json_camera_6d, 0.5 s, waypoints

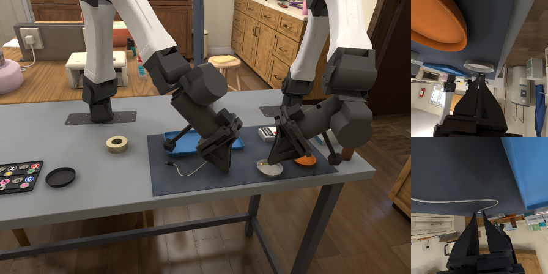R 44 69 640, 66 71 25, 25 -52 81, 15. L 155 54 639, -79 46 39, -9 55 -83, 4. Camera 420, 4 -84 -55
{"right": {"position": [0.044, 0.069, 0.640], "rotation": [-0.709, 0.471, 0.525, 0.255, -0.523, 0.813], "gripper": 0.015}, "left": {"position": [0.155, 0.054, 0.639], "rotation": [0.601, 0.697, 0.390, -0.094, 0.547, -0.832], "gripper": 0.004}}

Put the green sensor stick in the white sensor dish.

{"right": {"position": [0.044, 0.069, 0.640], "rotation": [-0.709, 0.471, 0.525, 0.255, -0.523, 0.813], "gripper": 0.015}, "left": {"position": [0.164, 0.056, 0.644], "rotation": [0.602, 0.690, 0.401, -0.076, 0.550, -0.832], "gripper": 0.002}}
